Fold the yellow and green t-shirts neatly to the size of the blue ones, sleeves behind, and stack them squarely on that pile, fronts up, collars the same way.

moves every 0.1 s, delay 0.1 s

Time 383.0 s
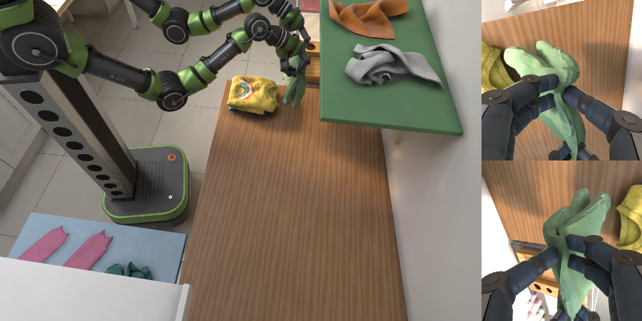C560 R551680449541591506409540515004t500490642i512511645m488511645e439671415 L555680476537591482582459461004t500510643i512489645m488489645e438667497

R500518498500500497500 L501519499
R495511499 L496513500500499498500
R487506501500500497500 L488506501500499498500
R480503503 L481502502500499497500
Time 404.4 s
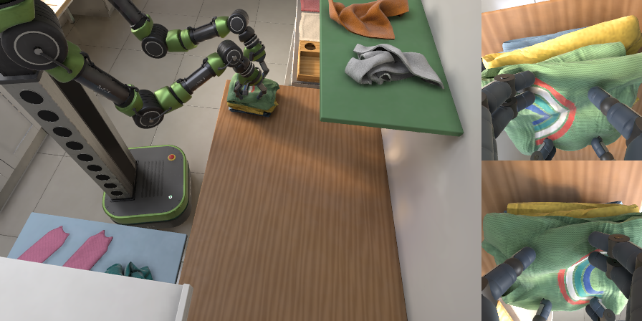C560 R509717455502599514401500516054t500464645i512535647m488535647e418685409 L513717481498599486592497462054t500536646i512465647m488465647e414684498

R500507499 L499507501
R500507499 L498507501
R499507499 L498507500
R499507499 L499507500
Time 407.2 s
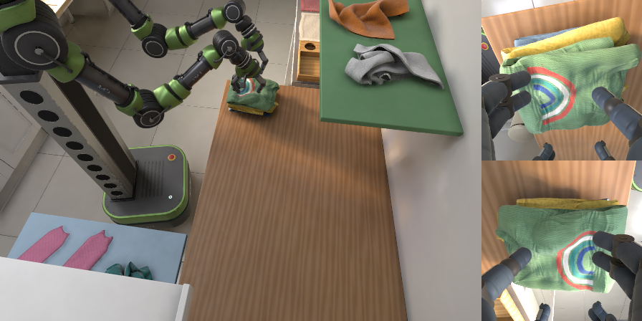C560 R507705453506599513401504516064t500459645i512540646m488540646e418685409 L511705483502599485592493462064t500541646i512460646m488460647e414684498

R481480497499500493500t500499500i500501500m500501500 L483481508499500492500t500501500i500499500m500499500
R481482497499500493500t500495500i500505500m500505500 L483482508499500493500t500505500i500495500m500495500
R482484497499500493500t500499500i500501500m500501500 L483483508499500493500t500501500i500499500m500499500
R481485497499500494500t500495500i500505500m500505500 L483484508499500494500t500505500i500495500m500495500
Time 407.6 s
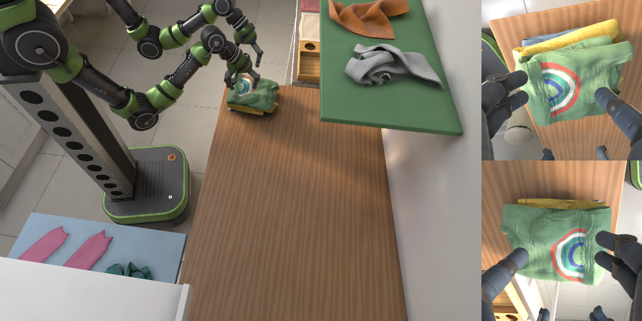C560 R501699452514598512402512516070t500456645i512543647m488543647e413687408 L506699485510598484591485462071t500544646i512457647m488457647e408687500

R481486496499500494500t500499500i500501500m500501500 L482486508499500494500t500501500i500499500m500499500
R480486495499500495500t500495500i500505500m500506500 L481486509500500495500t500505500i500494500m500494500
R479487495499500495500t500499500i500501500m500501500 L481487509500500495500t500501500i500499500m500499500
R478488495499500495500t500495500i500506500m500506500 L480487509500500495500t500505500i500494500m500494500
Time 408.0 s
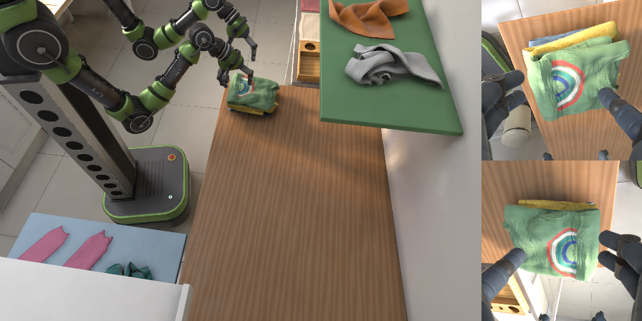C560 R495694451520597511403518516077t500452646i512546647m488547647e408689406 L500694488516597484590478462078t500548646i512453647m488453647e402689500

R478489495499500495500t500499500i500501500m500501500 L480488510499500495500t500501500i500499500m500499500
R478490495500500495500t500495500i500506500m500506500 L480490510499500496500t500505500i500495500m500495500
R478491495500500496500t500499500i500501500m500501500 L481491510499500496500t500501500i500499500m500499500
R480492495500500497500t500495500i500505500m500505500 L482493509t500505500i500496500m500495500
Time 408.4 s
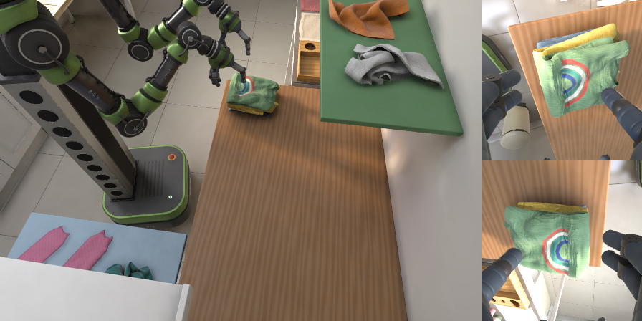C560 R489691450525596510404524516085t500449646i512550647m488550647e402691404 L494691491522596483589473463085t500551646i512450647m488450647e397691501

R483494496499500497500t500499500i500501500m500501500 L485494508500500497500t500501500i500499500m500499500
R487496496t500497500i500503500m500503500 L488496506t500503500i500497500m500497500
R490498497 L491497504500500498500
R494498498
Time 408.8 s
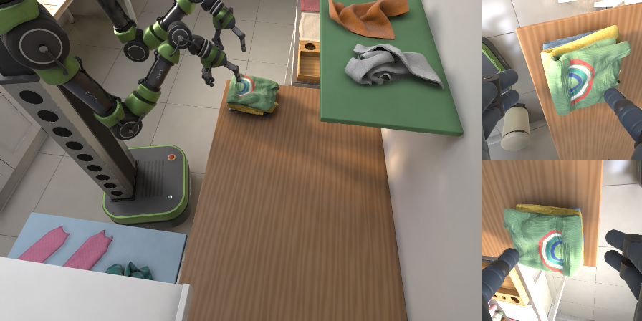C560 R484689449528595510405527516090t500446646i512553647m488553647e398692402 L490689494524595482588471463090t500554646i512448647m488447647e392692502

R496499499
L498499500i500499500
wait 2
R501499499 L501500500i500501500
R503500498500499500500 L503501501499500501500i500499500
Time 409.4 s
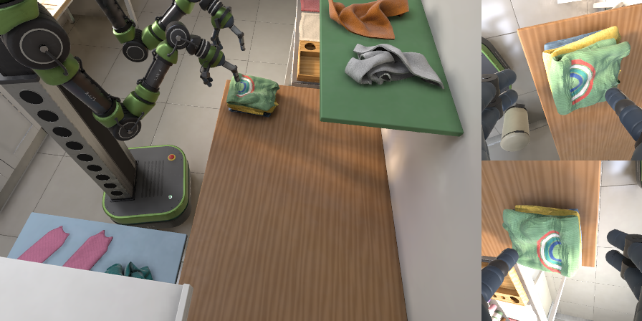C560 R483689448528595510405527516091t500445646i512554647m488554647e397692401 L489689494525595482588470463092t500555646i512446647m488446647e391692502

R507501495t500504500i500497500m500497500 L507502502499501502500t500496500i500503500m500503500
R511503493500498501500t500503500 L512504504499501503500t500498500
R515505491500498502500t500505500i500496500m500496500 L517506505498501504500t500496500i500504500m500503500
R519507489501497503500t500513500i500490500m500490500 L522509507498500504500t500488500i500510500m500509500
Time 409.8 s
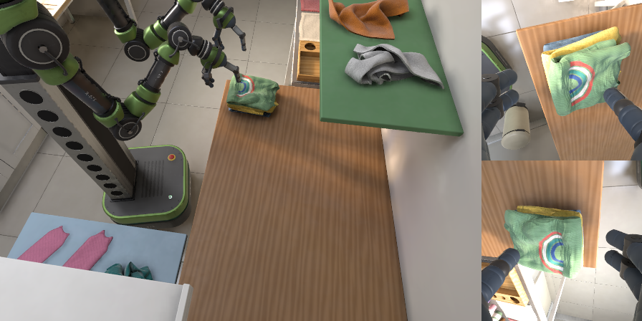C560 R485690447528596510405526515087t500448646i512552647m488552647e398692401 L491690495523595481588471462088t500553646i512448647m488448647e393692502

R521509488501497503500t500501500i500499500m500499500 L524511508497500505500t500496500i500504500m500504500
R522510487501497504500t500508500i500493500m500493500 L526512508497501505500t500496500i500504500m500504500
R522511488501497504500t500499500i500499500m500499500 L526513507497501505500t500489499i500510500m500510500
R521512488501496503500t500502500i500496500m500496500 L525514507497501505500t500497500i500502500m500502500
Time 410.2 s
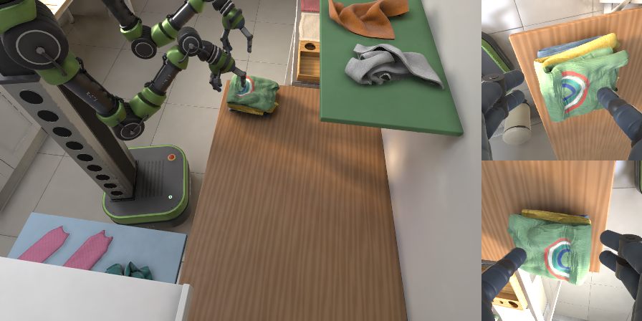C560 R491693444524596511403523512076t500454646i512547647m488547647e401692401 L499693497518596478589475463075t500546646i512454647m488454647e400690504

R520513489500496503500t500502500 L525515506497500505500t500489498i500509499m500508499
R519514490500497503500t500508499i500495500m500495500 L524515506497500505500t500501500i500500499m500500499
R517515490501497504500t500502500i500498500m500498500 L524515505498500505500i500501500m500502500
R516515491501497504500t500509499i500492499m500492499 L523516504498501505500t500501500i500500501
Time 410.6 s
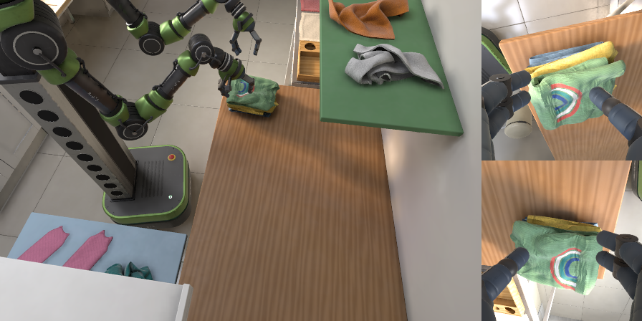C560 R498697441519597513402518508067t500458646i512543647m488543647e405691401 L507698499512596475590479463059t500537645i512462646m488461646e408687506

R515516492501497504500t500501500i500497500m500497500 L523517503498501505500t500499500i500502500m500502500
R515517492501497504500t500505500i500497500m500497500 L523518503497501505500t500497500i500504500m500504500
R514519493501497504500t500510498i500492499m500492499 L522519503497500505500t500497500i500502500m500503500
R513521493501497504500t500502500i500498500m500498500 L522520503497500505500t500490499i500507500m500507500
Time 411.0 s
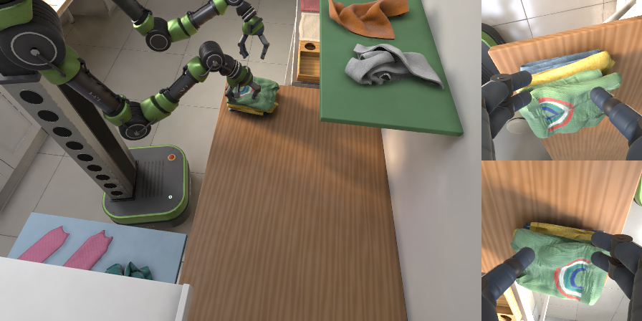C560 R503702438514598514401514505058t500463645i512538647m488538647e408690400 L515704501506596472591484462059t500538645i512462646m488462646e416683508

R512522494501496504500t500508499i500493499m500493499 L521521502498500504500t500499500i500501500m500501500
R512523494501497504500t500498501i500498501m500498501 L521521502498500504500t500492499i500507499m500507499
R511524495501497504500t500502500i500498500m500498500 L519522501498500504500t500500501i500503500m500503500
R510524495501497504500t500498501i500498501m500498501 L519521501498500504500t500496500i500503500m500503500
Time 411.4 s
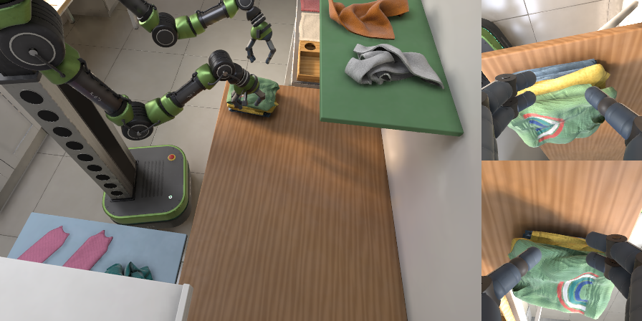C560 R508709436509598516400509501044t500471645i512532646m488532646e410689400 L522711502500595469592488463049t500533645i512466646m488466646e422679509

R508522496501497503500 L516520500498500504500t500501501
R506519497501498502500i500500501m500500501 L513517500498500503500t500496500i500503500m500503500
R504514498501499502500i500499500m500499500 L509512499t500501500i500501500m500501500
R502509499 L506507499
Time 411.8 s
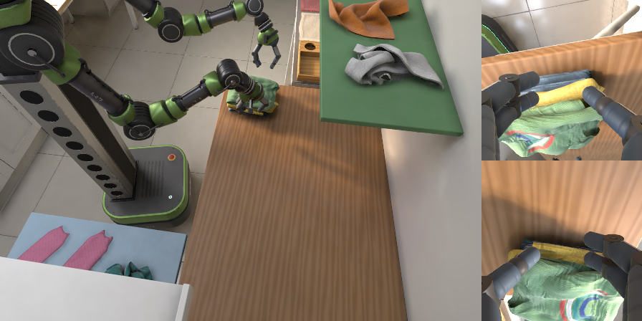C560 R511717435504598517400505498045t500469646i512531647m488531647e412689399 L528718502495594467592491463043t500530645i512470646m488470646e429674510

Rt500501500 L502504500
L500501500500500500500
R499500499
hold
